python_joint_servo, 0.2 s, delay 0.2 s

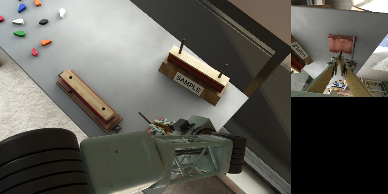R joints 27 61 73 37 68 45, 904 -227 79, 4 61 -80, -100 6 -1, 8. Torso joints 291. Camera 582 -393 1077, 34 25 -91, 69 -72 6
arm.servo_j([0.465, 1.058, 1.268, 0.649, 1.186, 0.793])
arm.gripper.move(0.008)
torso.move(0.291)

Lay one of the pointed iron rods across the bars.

arm.servo_j([0.300, 0.884, 1.479, 0.423, 0.915, 1.026])
arm.gripper.move(0.000)
